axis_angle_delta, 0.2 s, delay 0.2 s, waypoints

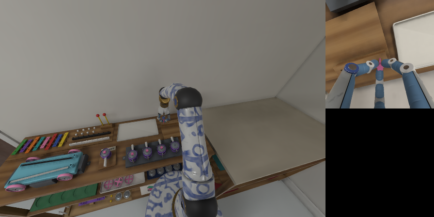R 585 -5 854, 0 2 -100, 73 68 1, 11, tips 0 -12 146, 11 6 146, -14 8 146. Base. Camera 22 132 1486, 73 -17 -66, -22 -98 0

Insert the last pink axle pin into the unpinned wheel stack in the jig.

position: -2.2 -0.5 4.0; rotation: -0.98 0.14 0.12 0.4; gripper: 0.0; thumb: 0.0 1.1 -0.5; index: -1.6 -0.9 -0.9; middle: 1.4 -0.8 -0.8
base: 0.0 -0.1 0.0
